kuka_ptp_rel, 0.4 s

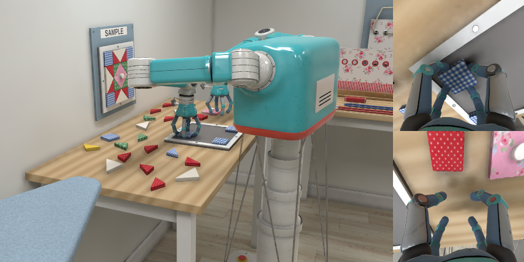R joints 82 57 -88 116 -94 73 30, 396 -194 44, -1 0 -100, -69 -73 1, 61, tips 0 -37 123, 37 0 123, 0 37 123, -38 0 123. L joints 80 40 -85 114 -101 77 25, 372 102 22, 1 0 -100, 41 -91 0, 49, tips 0 31 122, 31 0 122, 0 -31 122, -31 0 122. Torso joints 402. Base. Camera -518 1374 535, 52 -79 -31, -83 -55 1

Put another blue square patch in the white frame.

R: GRIP(60.8)
L: PTP_REL {A1 -0.15, A2 0.06, A3 -0.04, A4 0.04, A5 -0.12, A6 -0.05, A7 0.48}
L: GRIP(34.1)
